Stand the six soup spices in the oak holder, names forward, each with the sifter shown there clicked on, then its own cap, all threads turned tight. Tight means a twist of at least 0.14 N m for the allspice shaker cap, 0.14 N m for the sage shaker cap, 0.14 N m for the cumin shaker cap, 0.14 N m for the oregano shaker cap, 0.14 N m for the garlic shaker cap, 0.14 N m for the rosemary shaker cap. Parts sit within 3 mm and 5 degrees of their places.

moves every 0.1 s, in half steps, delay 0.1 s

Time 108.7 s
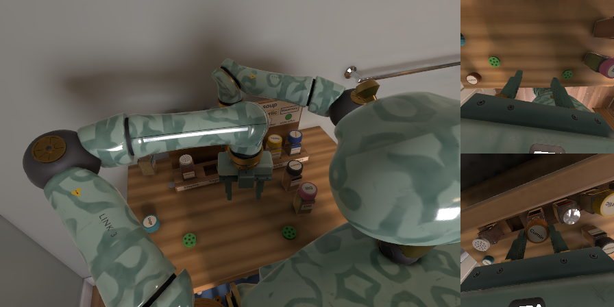C544 R500621387501600499598499518044e566570358 L507617337500600499600500502058e440558311

R500520500500508500500
R500508500500544500500
R501504498500584500500e498516506
R501504498500606500500
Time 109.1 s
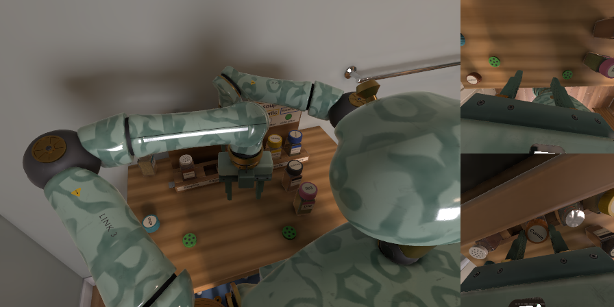C544 R500625387501600499600499506044e567573359 L507617336500600500600500502058e440558311

R500504500500612500500
R501504498500614500500
R501504498500614500500
R501504498500612500500
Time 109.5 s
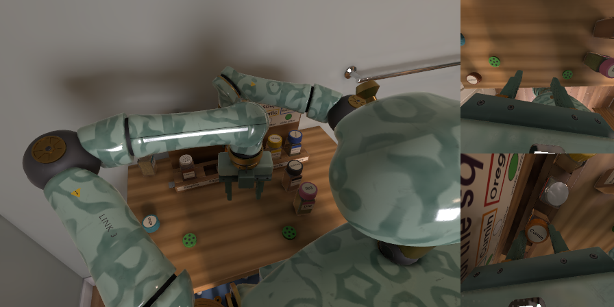C544 R500625387501600500575499434044e567575360 L507617336500600500600500502058e440558311

R501504498500612500500
R501504498500614500500
R501504498500614500500
R501502498500612500500
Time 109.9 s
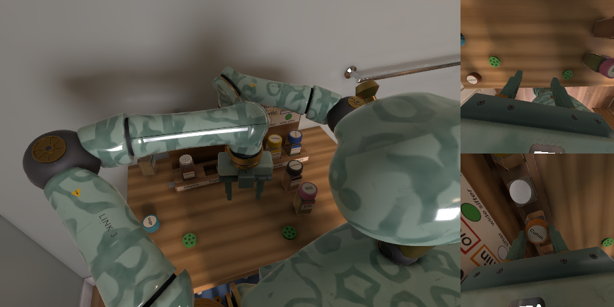C544 R500625387501600500505500400044e567576360 L507617336500600499600500502058e440558311

R501502498500612500500e499518502
R501502498500614500500
R501502498500614500500
R501502498500612500500
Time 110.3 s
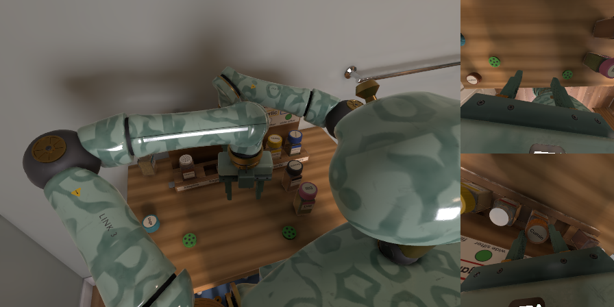C544 R500625387501600499431500427044e567579360 L507617337500600500600500502058e440558311

R501502498500606500500
R501502498500582500500
R501502498500552500510
R501502498501524498509
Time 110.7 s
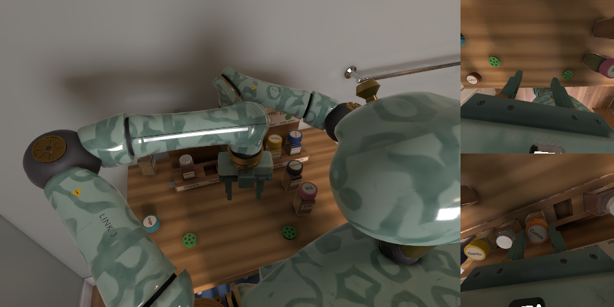C544 R500625387500600499400500490044e567580360 L507617336500600499600500502058e440558311

R501502498501508498500
R501498498500502500500
R501498498500494500500
R501498498500458500500
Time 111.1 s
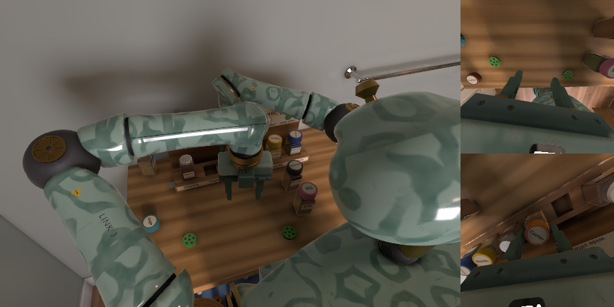C544 R500626387501600499400501501053e566581360 L507617336500600499600500502058e440558311

R500498500500418500500
R500498500500398500500
R501500498500394500500
R501498498497394501500e502496501
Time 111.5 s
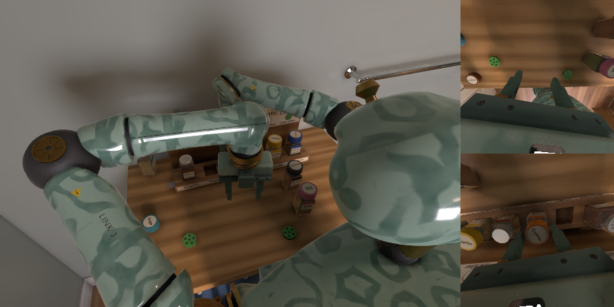C544 R500626387501600500411501455053e567579360 L507617336500600499600500502058e440558311

R501498498497394501500
R501500498500394500500
R501498498500394500500
R500498500500394500500
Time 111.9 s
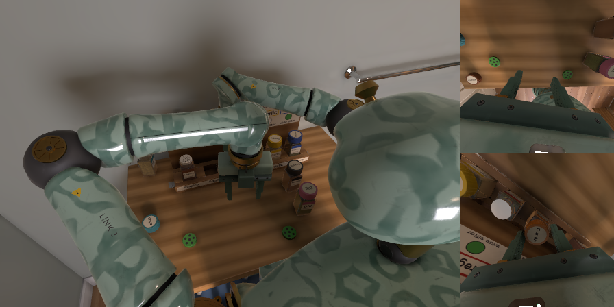C544 R500626387501600499467499406053e567577360 L507617337500600499600500502058e440558311

R500498500500394500500
R501500498500394500500
R501498498500394500500
R501498498500394500500
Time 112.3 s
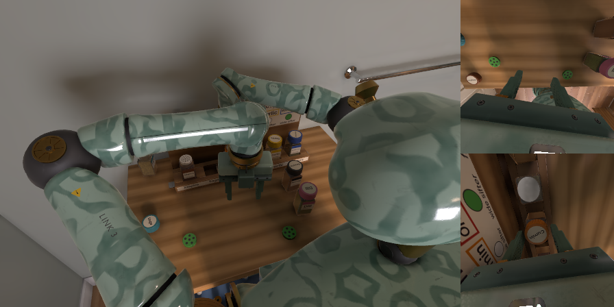C544 R500626387501600499542499409053e567575360 L507617337500600499600500502058e440558311

R501498498498394499500
R501500498498394499500e503502499
R500500500499394502500
R500500500500394500500
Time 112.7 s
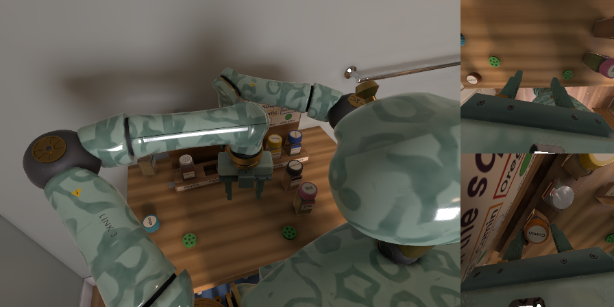C544 R500626387501600499593499463053e567574359 L507617336500600499600500502058e440558311

R500498500500402500500
R501498498500436500500
hold
hold
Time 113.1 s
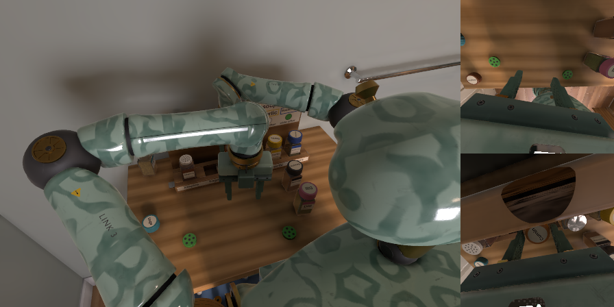C544 R500626387501600499596500527053e567573359 L507617336500600499600500502058e440558311

hold
R499498497500500500486
hold
hold
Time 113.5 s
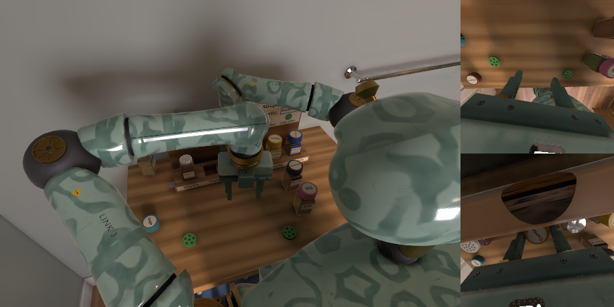C544 R500626387501600499596500529045e567573359 L507617336500600499600500502058e440558311

hold
R501498498500508500500
R501498498500546500490
R501498498498586499500
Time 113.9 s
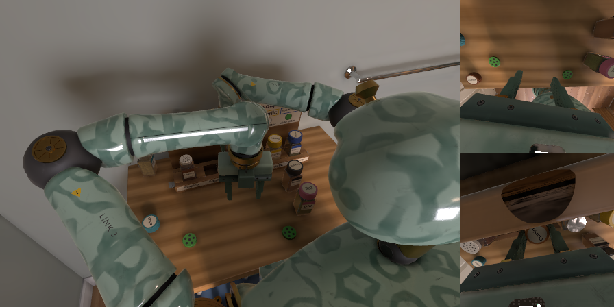C544 R500626387501600500597500524045e567573359 L507617337500600499600500502058e440558311

R501498498498608499500
R501498498500614500500
R501498498500614500500
R501498498500614500500e499512502
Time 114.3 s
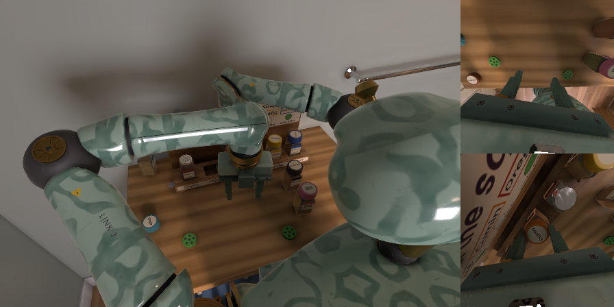C544 R500626387501600499586499449045e567574359 L507617337500600499600500502058e440558311

R501498498498614499500
R501498496498614499500
R501500496501614498500
R501500496501612498500
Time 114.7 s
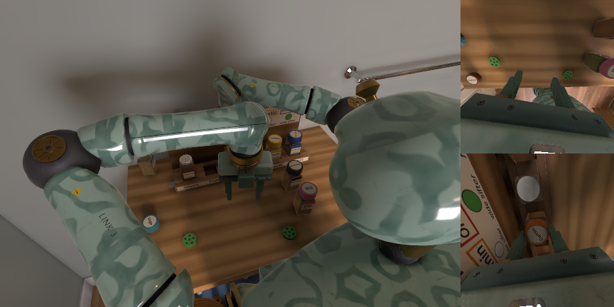C544 R500626387500600499522499402045e567576360 L507617337500600499600500502058e440558311

R501498496498612499500
R503498497498614499500
R503498497499614497500e497514501
R501498496501614498500
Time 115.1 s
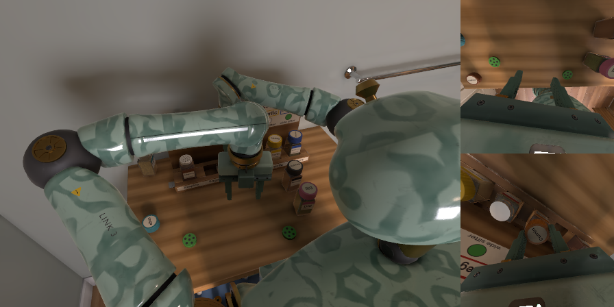C544 R500626387500600499444499417045e567577360 L507617337500600499600500502058e440558311

R501500496501614498500
R501498498500608500500
R501498498500582500500
R501498498498550499510
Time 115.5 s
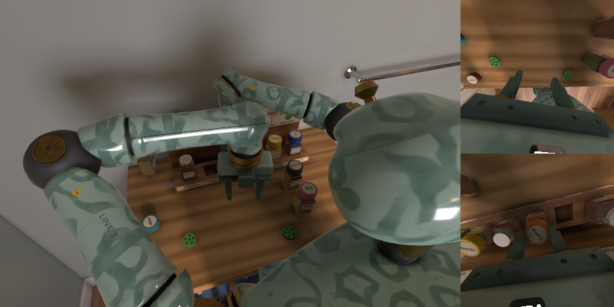C544 R500626387500600499402500481045e567580360 L507617337500600499600500502058e440558311

R501498498498524499508
R501498498500500500500
R501500498500454500500
R503500499500410500500
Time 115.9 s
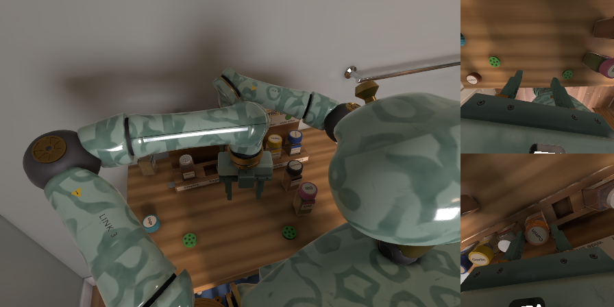C544 R500626386500600498400500491053e567580360 L507617336500600499600500502058e440558311

R501498498500388500500
R501498498499386502500
R500498500499386502500
R500500500499384502500e500498500
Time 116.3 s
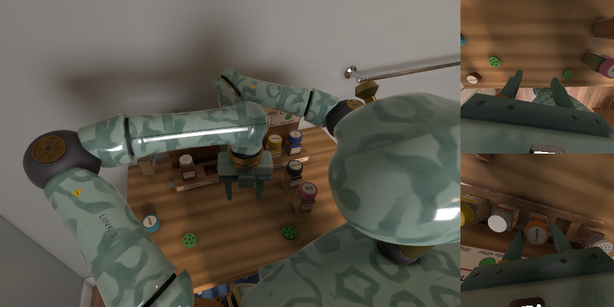C544 R500626386501600498436499424053e567578360 L507617336500600499600500502058e440558311

R500498500499384502500
R501498498500384500500
R501498498500384500500
R501498498499384502500
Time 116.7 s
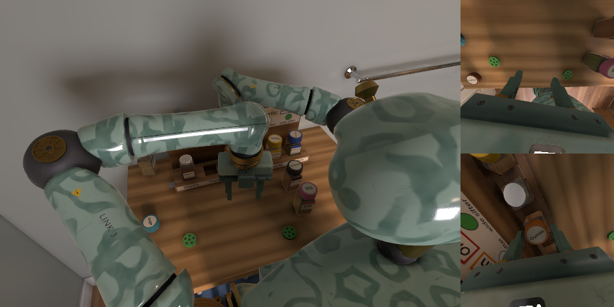C544 R500626387501600499514498401053e567577360 L507617337500600499600500502058e440558311

R500498500499384502500
R500498500499384502500
R501498498500386500500
R501498498500386500500
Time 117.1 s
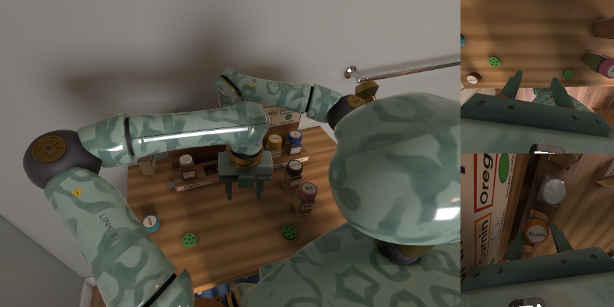C544 R500626387501600498583499444053e567575359 L507617337500600499600500502058e440558311

R501498498499384502500
R500498500499392502500
R500498500500430500500
hold
